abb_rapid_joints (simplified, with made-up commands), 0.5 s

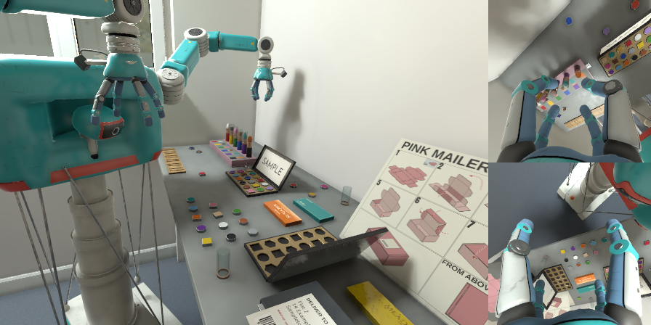R joints 111 25 -63 105 112 -96 16, 287 26 307, 0 0 -100, 0 100 0, 126, tips 0 -73 123, 72 0 123, 0 72 123, -72 0 123. L joints 60 144 -76 92 -59 88 -54, 128 698 308, -3 1 -100, 95 -32 -3, 51, tips 0 32 123, 32 0 123, 0 -32 123, -32 0 123. Torso joints 387. Base. Camera 837 -227 402, -62 71 -33, 75 66 4
T_ROB_R: MoveAbsJ [111.2,25.5,-63.0,105.0,112.4,-95.5,16.1], v10, fine, tool0;
T_ROB_R: g_MoveTo 126.1;
T_ROB_R: Set_thumb [0.0,-72.6,123.2];
T_ROB_R: Set_index [72.4,0.0,123.3];
T_ROB_R: Set_middle [0.0,72.4,123.3];
T_ROB_R: Set_ring [-72.4,0.0,123.3];
T_ROB_L: MoveAbsJ [60.5,144.2,-76.3,92.5,-58.5,87.9,-54.4], v10, fine, tool0;
T_ROB_L: g_MoveTo 51.0;
T_ROB_L: Set_thumb [0.0,32.2,123.1];
T_ROB_L: Set_index [32.4,0.0,123.0];
T_ROB_L: Set_middle [0.0,-32.2,123.1];
T_ROB_L: Set_ring [-32.4,0.0,123.0];
Set_torso [386.9];
Set_base [0.0,0.0,0.0];

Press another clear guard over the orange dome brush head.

T_ROB_R: MoveAbsJ [111.2,25.5,-62.9,105.1,112.4,-95.5,16.3], v200, fine, tool0;
T_ROB_L: MoveAbsJ [60.5,144.0,-76.1,92.3,-58.6,87.9,-54.7], v500, fine, tool0;
T_ROB_L: g_MoveTo 51.2;
T_ROB_L: Set_thumb [0.0,32.0,122.3];
T_ROB_L: Set_index [33.0,0.0,122.7];
T_ROB_L: Set_middle [0.0,-32.7,122.9];
T_ROB_L: Set_ring [-32.6,0.0,122.4];
Set_base [36.2,3.6,-13.3];
